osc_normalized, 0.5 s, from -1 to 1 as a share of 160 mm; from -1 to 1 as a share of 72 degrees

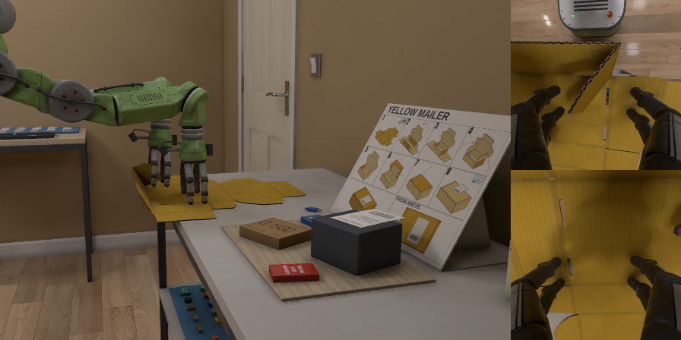R 586 -66 797, 1 0 -100, 2 100 0, 100, tips 18 -58 146, 18 59 146, -18 58 146, -18 -58 146. L 510 95 807, -8 -10 -99, 2 99 -11, 102, tips 18 58 147, 18 -60 146, -18 -58 147, -18 58 147. Base. Camera 350 -1450 1123, 28 94 -18, 96 -28 0

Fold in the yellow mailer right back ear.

[0.000, -0.002, 0.000, 0.000, 0.000, 0.000, -0.57, 0.010, 0.005, -0.001, 0.000, 0.000, 0.000, 0.000, 0.000, 0.000, 0.000, 0.000, 0.000, 0.060, -0.016, -0.109, 0.072, -0.055, -0.007, -0.60, 0.000, 0.000, 0.000, 0.000, 0.010, 0.007, 0.000, 0.000, 0.000, 0.000, 0.000, 0.000, 0.000, 0.000, 0.000]
